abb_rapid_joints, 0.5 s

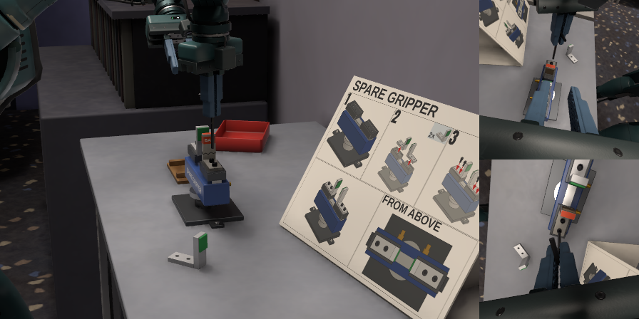R joints 127 0 -130 87 -45 61 122, 450 17 216, 1 0 -100, 87 49 1, 5. L joints 105 67 -108 105 -35 57 -71, 435 173 264, 0 -81 -58, -100 1 0, 26. Torso joints 406. Base. Camera 144 -1207 541, 27 91 -31, 96 -28 0
T_ROB_R: MoveAbsJ [126.7,0.0,-129.8,87.1,-45.0,60.9,121.7], vmax, fine, tool0;
T_ROB_R: g_MoveTo 4.6;
T_ROB_L: MoveAbsJ [105.0,67.1,-107.8,105.4,-34.7,57.1,-71.4], vmax, fine, tool0;
T_ROB_L: g_MoveTo 25.8;
Set_torso [406.1];
Set_base [0.0,0.0,0.0];

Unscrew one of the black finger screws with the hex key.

T_ROB_R: MoveAbsJ [125.2,-0.1,-131.2,87.7,-46.0,58.7,122.3], vmax, fine, tool0;
T_ROB_R: g_MoveTo 0.0;
